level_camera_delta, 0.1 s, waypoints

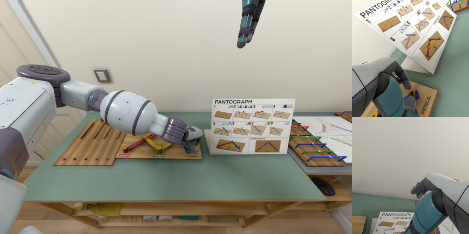R 208 41 433, 0 100 0, 45 0 89, 119, tips 21 -14 152, 30 130 154, 6 130 155. L 92 521 383, 4 100 5, -65 6 -76, 11, tips 25 -35 133, 27 -76 135, 9 -55 79. Base. Camera 569, 0 63 77, 100 0 0

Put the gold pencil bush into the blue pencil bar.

R500500500500499500500t500500500i500500500m500500500 L489454506501500500508t500504500i499493499m500500507 B500500500
